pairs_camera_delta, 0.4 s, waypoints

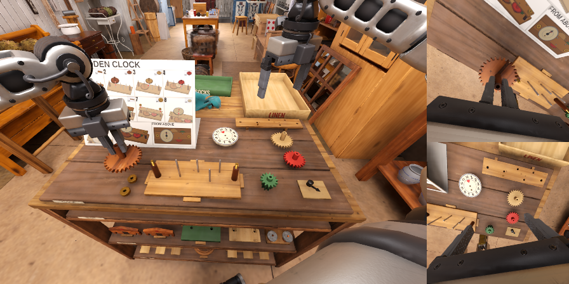R 181 -144 440, 0 71 71, 92 -27 27, 110. L -242 15 411, 0 71 71, 95 -21 22, 15. Base. Head -23 45. Camera 469, 0 -71 -71

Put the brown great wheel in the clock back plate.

R: position x=+0 y=+1 z=+1 | L: position x=+126 y=-14 z=-10 rotation rx=+0.1 ry=+0.1 rz=-0.1 grip=-15 | base forward=+0 left=+0 turn_left=+0.0 | head pan=+0.1 tilt=+0.0
